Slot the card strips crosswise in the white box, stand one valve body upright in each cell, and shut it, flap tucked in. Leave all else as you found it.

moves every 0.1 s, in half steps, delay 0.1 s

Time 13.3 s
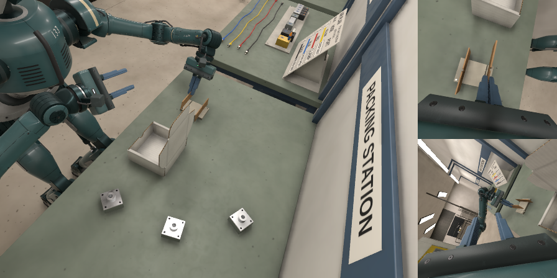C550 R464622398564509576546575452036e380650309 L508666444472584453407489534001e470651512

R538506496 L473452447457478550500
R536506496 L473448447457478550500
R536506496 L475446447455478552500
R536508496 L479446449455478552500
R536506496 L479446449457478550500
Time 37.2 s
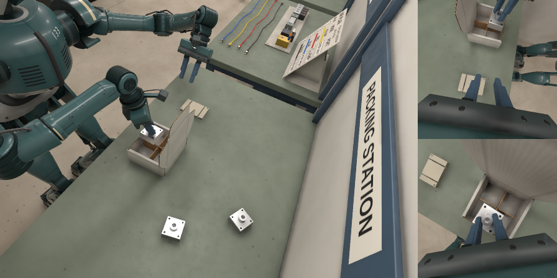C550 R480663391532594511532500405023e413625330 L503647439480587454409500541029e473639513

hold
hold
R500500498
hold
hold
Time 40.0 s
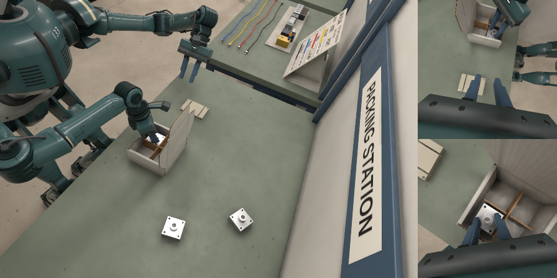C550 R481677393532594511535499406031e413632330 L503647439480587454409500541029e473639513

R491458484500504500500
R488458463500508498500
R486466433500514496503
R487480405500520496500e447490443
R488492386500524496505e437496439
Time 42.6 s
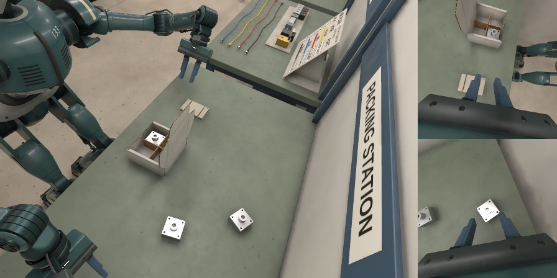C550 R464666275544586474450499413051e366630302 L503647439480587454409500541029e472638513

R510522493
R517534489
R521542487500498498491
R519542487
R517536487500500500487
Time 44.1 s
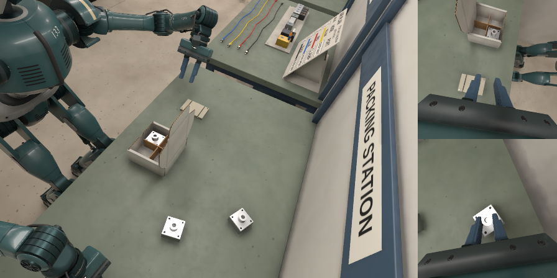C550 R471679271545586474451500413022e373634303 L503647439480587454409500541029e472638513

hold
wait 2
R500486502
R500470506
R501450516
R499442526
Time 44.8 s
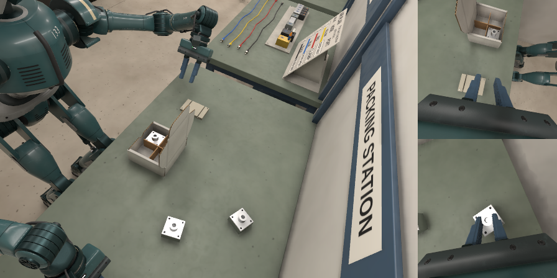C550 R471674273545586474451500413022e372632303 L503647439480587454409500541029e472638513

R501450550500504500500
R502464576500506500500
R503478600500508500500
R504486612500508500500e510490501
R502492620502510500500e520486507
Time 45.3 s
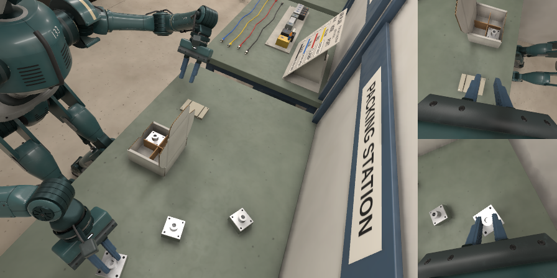C550 R472665293543586472446499416022e373629303 L503647439480587454409500541029e472638513

R502494622502510500500
R502494622500510500500
R502494622500510500500
R502492622500510500500
R504492620500510500500
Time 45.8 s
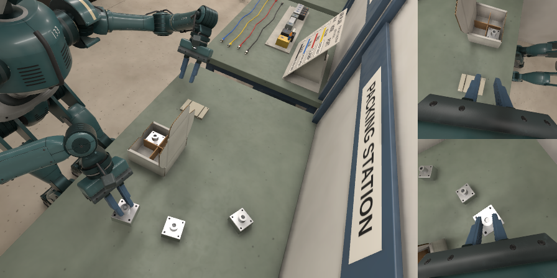C550 R472663326541585467438499421022e384627307 L503647439480587454409500541029e472638513

R504492620502510500500
R502494620502510500500
R502498620500510500500e575486556
R502502622500508500500
R504502618500508500500
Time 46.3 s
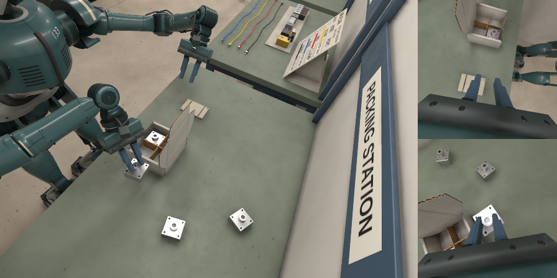C550 R474663358538585464431500427022e404625320 L503647439480587454409500541029e473639513

R504502612502510500500e566472575
R503502590e547456564
R501500564500504500500e531460548
R500502532e515480527
hold
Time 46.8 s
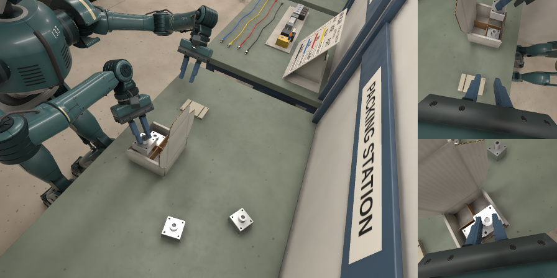C550 R475663378535585462427500431022e416617334 L503647439480587454409500541029e472638513

R500498500
hold
R500500500
R500506500
R498516500500502500500
R498528502
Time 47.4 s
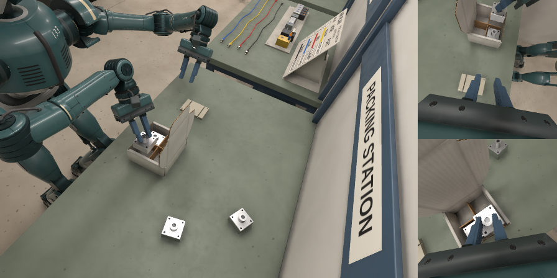C550 R475664378535586462427500431022e416618334 L503647439480587454409500541029e472638513

R498538502
R500542500
R500540500
R500534500
R498528502
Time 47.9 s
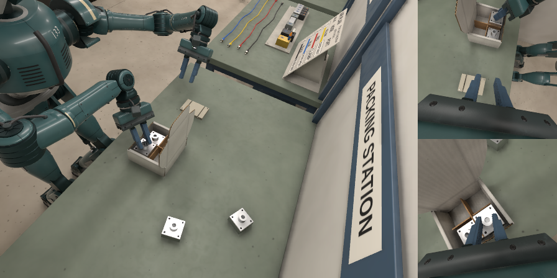C550 R475674378535586462427500432022e416624334 L503647439480587454409500541029e472638513

R498518500
R500512500498500500500
hold
hold
hold
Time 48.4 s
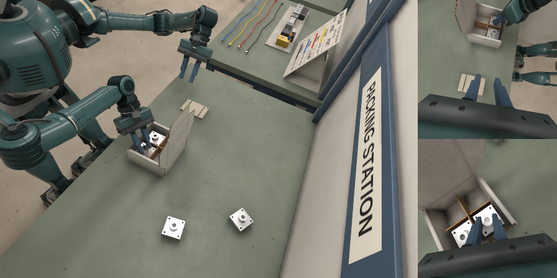C550 R475678378535585461427499432022e417625334 L503647439480587454409500541029e472638513

R500504500500500500514
R500504500500500500509
R500502500
hold
hold
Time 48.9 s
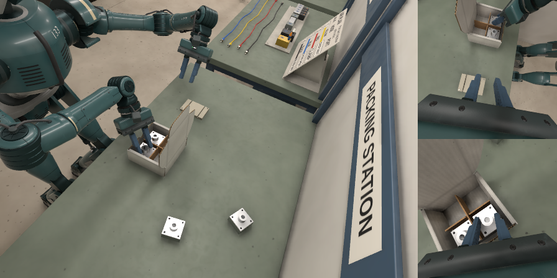C550 R475678378535585461427499432031e417625334 L503647439480587454409500541029e472638513

hold
R500498500
R500496500
R498486502
R496470504
R496458494500496500503
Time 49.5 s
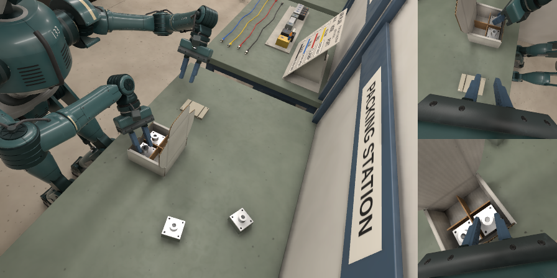C550 R474675379535585461427499432031e417624335 L503647439480587454409500541029e472638513

R497454476500492500500
R501460444500488500507
R505474414500480500500
R510484393500474500507
R512488383500472500500
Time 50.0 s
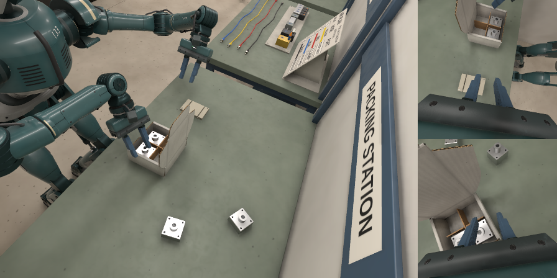C550 R475666362540585467438499422048e405620321 L503647439480587454409500541029e472638513

R518490385500472500504
R530494388500474500500e433504451
R547496395500472500500
R563498403500472500500
R573502408500472500500
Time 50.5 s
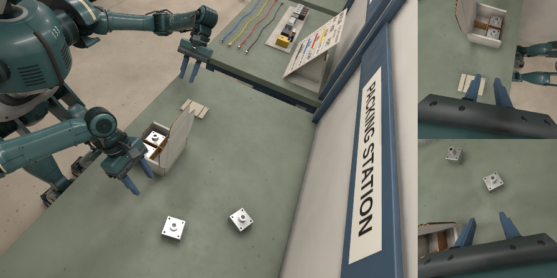C550 R484665333547586479459500409052e391622311 L503647439480587454409500541029e472638513

R578504412500474500500
R568502426500476498500
R553502445498482498500
R532500466498488498500
R513500487
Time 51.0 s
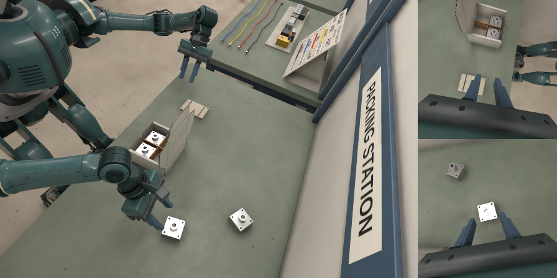C550 R499665315550586488477500403052e397625314 L503647439480587454409500541029e472638513

hold
hold
hold
R504512502
R508524504
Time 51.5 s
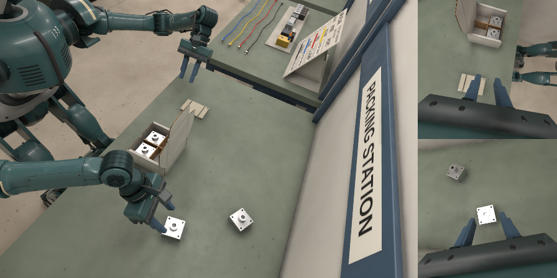C550 R500666315551585488477500403052e397625314 L503647439480587454409500541029e472638513

R512538505
R514546505500500500490
R514546503
R516536499500500500491
R512526499
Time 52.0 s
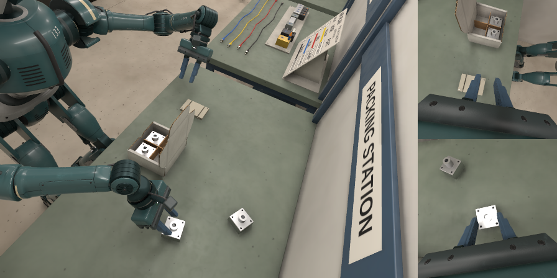C550 R503676316550586488477500403038e399629316 L503647439480587454409500541029e472638513

R510516499
R504508498
hold
hold
R500500502500500500462
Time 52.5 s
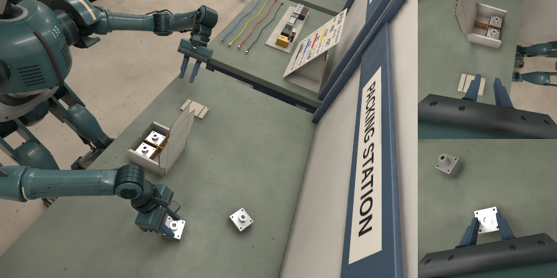C550 R504679316550586488477500403038e401631317 L503647439480587454409500541029e472638513

hold
R500500500
hold
hold
hold
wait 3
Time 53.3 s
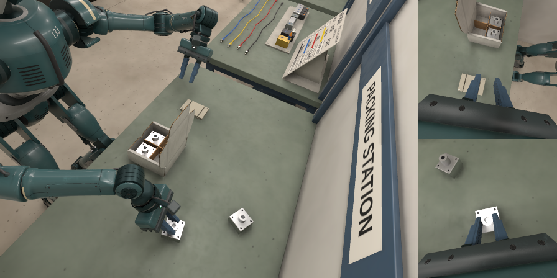C550 R505679316550586488477500403023e401631318 L503647439480587454409500541029e472638513

hold
R498486502
R498470506
R495448514
R485440525
R462444540500504500500
R439460557500506500500e460470472
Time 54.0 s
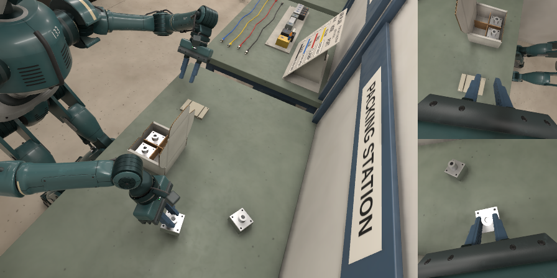C550 R502669320550586488477499403023e398626315 L503647439480587454409500541029e472638513

R420474570500506500500e452474468
R412482581502508500500e457478474
R419488588502508502500e473486485
R439490593500508502500e498488500
R475494601500508502500e535484524
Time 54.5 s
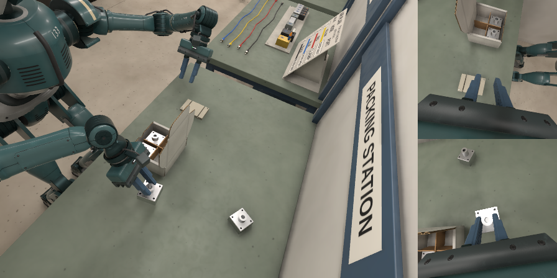C550 R482663340549586484470500405023e390621311 L503647439480587454409500541029e472638513

R510498610500508500500
R536502614500508500500
R546502616502508500500
R548502616502508500500
R546502610500508500500
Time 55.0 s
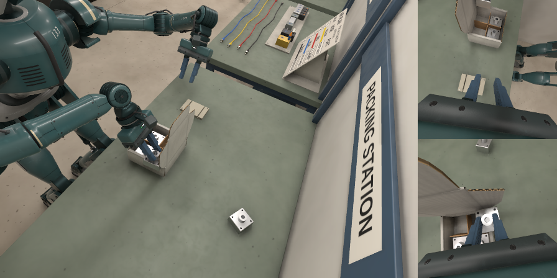C550 R488663369547586481463500407023e411618328 L503647439480587454409500541029e472638513

R537500588500506500500
R525500563500504498500
R514500531
hold
hold
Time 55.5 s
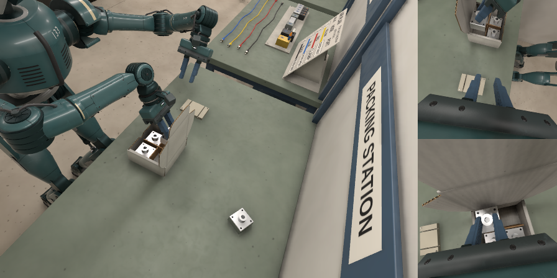C550 R496663386547586478459500409023e420618341 L503647439480587454409500541029e472638513

hold
R498506500
R498516500500502500500
R500528500
R500538500
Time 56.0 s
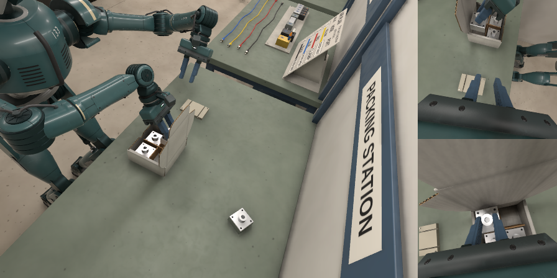C550 R496666386547585478458500409023e420620341 L503647439480587454409500541029e472638513

R500542500
R500540500
R498536500
R498528500
R500518500
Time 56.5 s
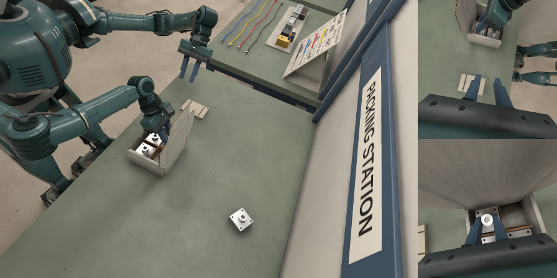C550 R496676386547586478458500409023e420625340 L503647439480587454409500541029e472638513

R500510500
hold
hold
R500502500500500500514
R500502500500500500508
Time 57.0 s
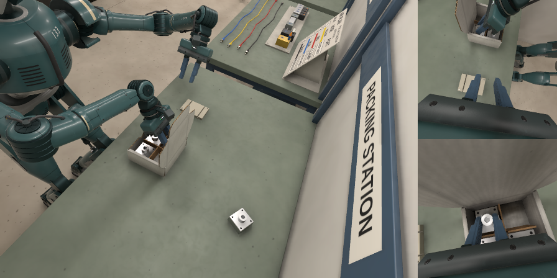C550 R496678386547585478458500409023e420626340 L503647439480587454409500541029e472638513

hold
hold
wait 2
R500498500
R500496500
R498490500
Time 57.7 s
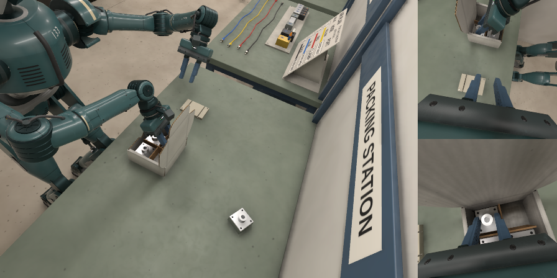C550 R496678386547585478458500409031e420626340 L503647439480587454409500541029e472638513

R494474500
R486460501500500500505
R466454496500496500500
R443456487500492500504e470468456
R417466476500488498500
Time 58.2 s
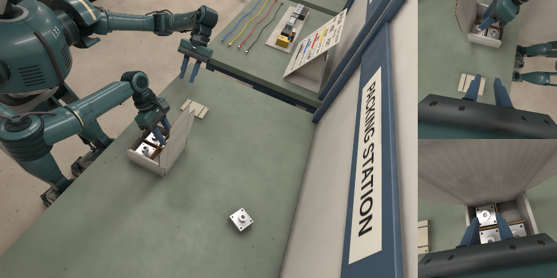C550 R489668385548585479461500408039e417620335 L503647439480587454409500541029e472638513

R396480469500484498506
R386488464500482498500
R382488462498482500505
R384488464498484500500
R390490466500484500500
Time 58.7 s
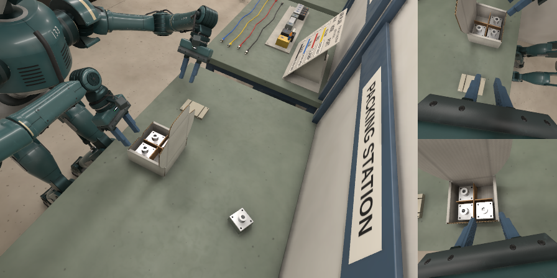C550 R459664377553584487475500403050e397618316 L503647439480587454409500541029e472638513

R410494473500486500500e423496452
R435496479500490500500
R465498490
R490500497500500502505
hold
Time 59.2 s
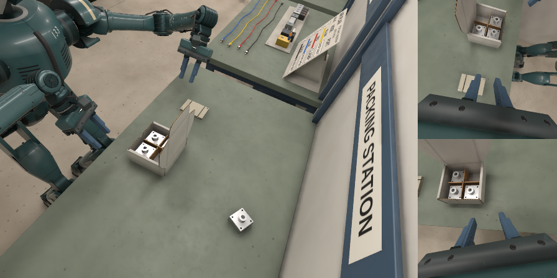C550 R445662372554584491483500402050e384618308 L503647439480587454409500541029e472638513

R500500500500500500500
R500500500500500500497
hold
hold
hold
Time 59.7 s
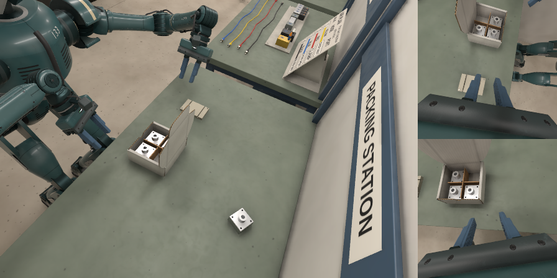C550 R445662372554584491482500402052e385618308 L503647439480587454409500541029e472638513

B501499500
B507495503
B518488507
B531480511
B541474514
B547471517
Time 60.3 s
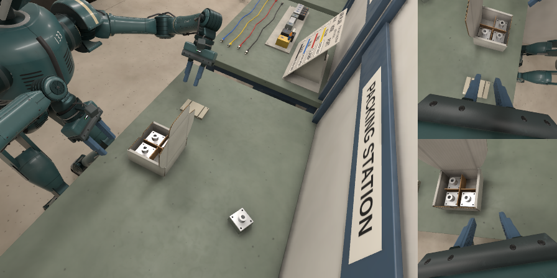C550 R454662363554584492485500401052e396618297 L510647432481587454408500538029e477638504

B548470518
B545472517
B538476514
B527483510
B514491505
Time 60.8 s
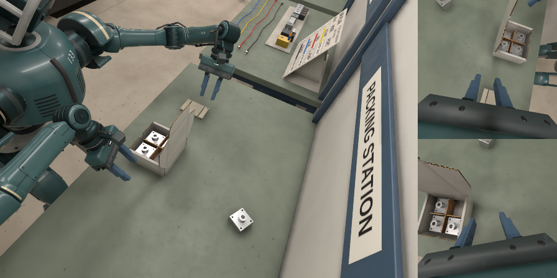C550 R472663346554584495491500400052e417618278 L524647418484587453406500533029e487638489

hold
hold
hold
hold
hold
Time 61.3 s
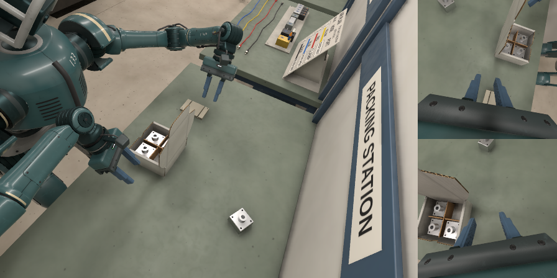C550 R472663346554584495491500400052e418618277 L524647418484587453405500533029e488638488

R516498487500498500500
R537498473500494500500
R560498456500490498500
R578496449500488498500
R594498449500488498500
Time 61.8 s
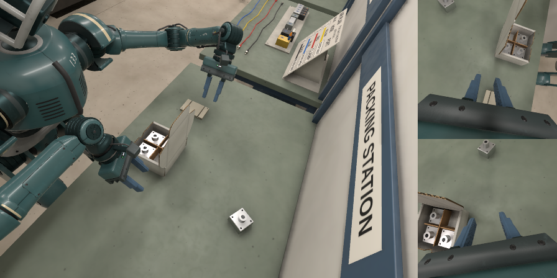C550 R484662338555584499497500400052e414620274 L524647418484587453405500533029e488638488

R601502459500486498500e514508506
R607506470500486498500e529508515
R609510478500486498500e541506523
R611512482500486498500
R611512482500486496500
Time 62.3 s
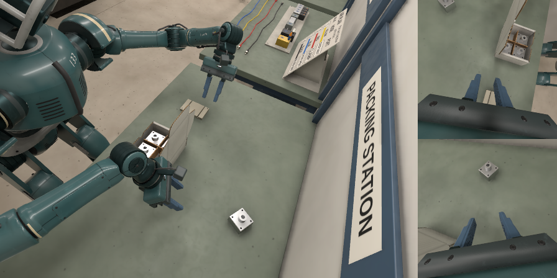C550 R512664329555583506510501400052e422623279 L524647418484587453405500533029e488638488

R611510484500486496500
R611512484500486498500
R611512484500488498500
R605512486500488496500
R584508489498490496500
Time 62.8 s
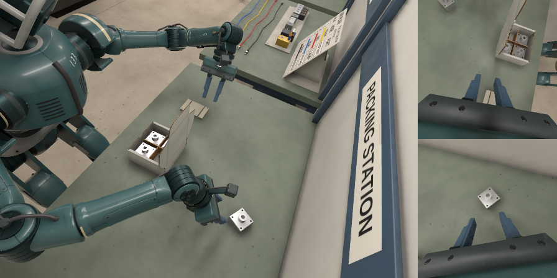C550 R541667324555582513522501402052e439627292 L524647418484587453405500533029e488638488

R558506492498492498500
R532500497500496498500
hold
R502500502
hold
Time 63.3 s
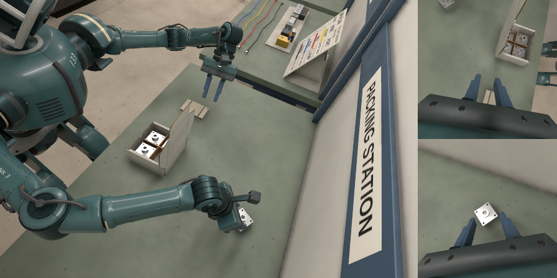C550 R549668322555582515525500403052e444628300 L524647418484587453405500533029e488638488

hold
hold
R500500502
R500500504
hold
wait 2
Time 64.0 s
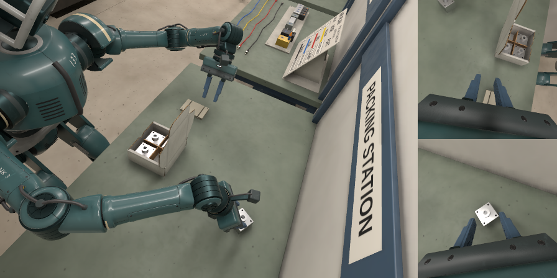C550 R549668323556582515525500403052e444628300 L524647418484587453405500533029e488638488

R504508504
R508520506
R514534510
R518538513500500500490
R520536513
R518532507500500500488
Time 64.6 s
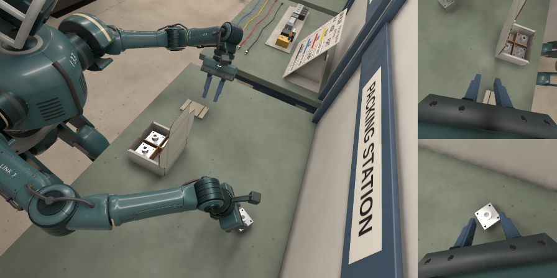C550 R552675325555582515525500403046e447632305 L524647418484587453405500533029e488638488

R514522504
R508514504
R504506502
R502502500
hold
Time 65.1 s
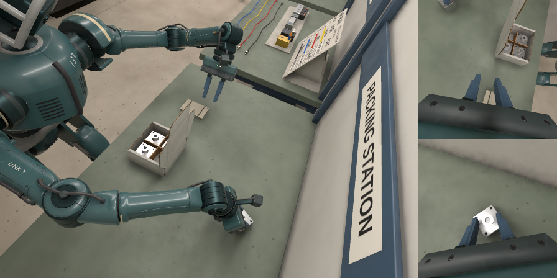C550 R554679326555582515525500403038e449634308 L524647418484587453405500533029e488638488

R500500500500500500462
hold
hold
hold
hold
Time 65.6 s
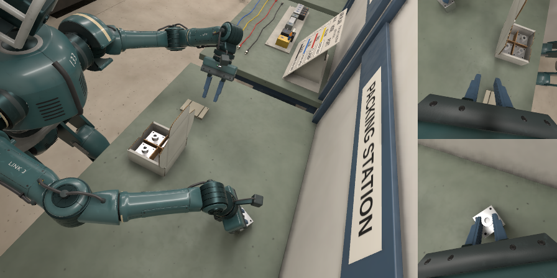C550 R554679326555582515525500403022e449634308 L524647418484587453405500533029e488638488

hold
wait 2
R498486502
R494470504
R488450506500502500500
R476440505500504500500
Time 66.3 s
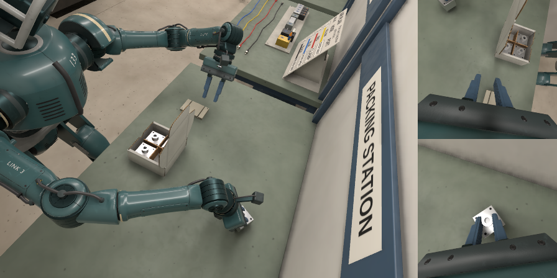C550 R553674327555582514525500403022e448631306 L524647418484587453405500533029e488638488

R450446502500510500500
R422462499500518500500
R398476496500526500500
R384484496500530500500
R376488494502530500500
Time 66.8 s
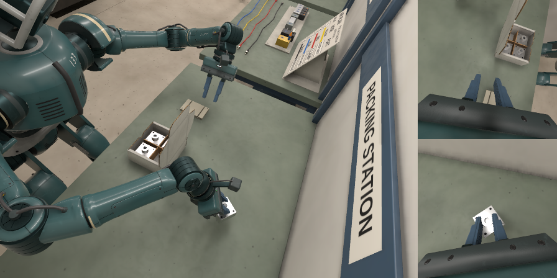C550 R532665327558582503507499400022e434624288 L524647418484587453406500533029e488638488

R376490494502530502500e434480444
R378490500500532502500e443476458
R378492508500532502500e453478470
R379494522500532502500
R383498532500532502500
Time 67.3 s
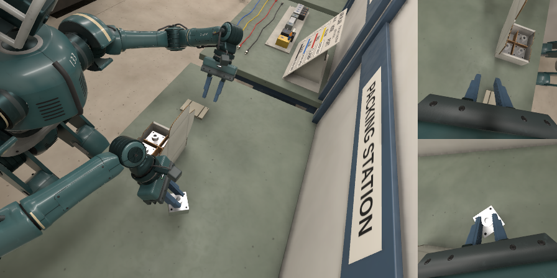C550 R499662329556582488478500402022e420619278 L524647418484587453405500533029e488639488

R388498542500532500500
R394500546500532500500
R424502559500532502500e555478542
R459502573500532502500e582476569
R501502590502532502500e595462599
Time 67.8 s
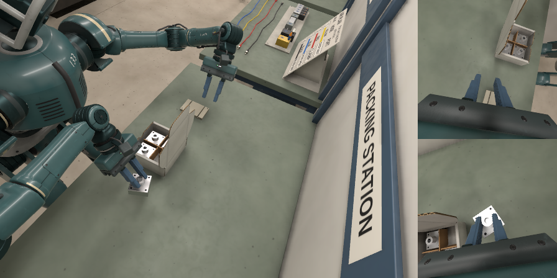C550 R477662343550582472451500413022e429614285 L524647418484587453405500533029e488638488

R532502603502532500500e592446625
R548502606500532500500e579448637
R549502600500528500500e559462632
R537500579500522500500e536472607
R526500557502516500500e521484575
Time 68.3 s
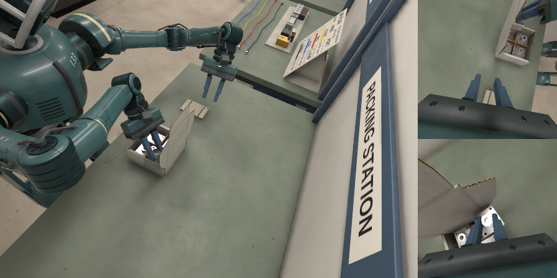C550 R488663368540582459430499429022e449603318 L524647418484587453405500533029e488638488

R515498531
hold
R500500500500500500500
hold
R500500500
R500506500
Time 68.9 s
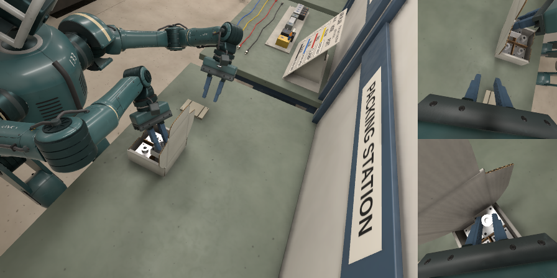C550 R490663372539582458427500432022e450603323 L524647418484587453405500533029e488638488

R500516500
R500530498
R500538498
R500542500
R500542500
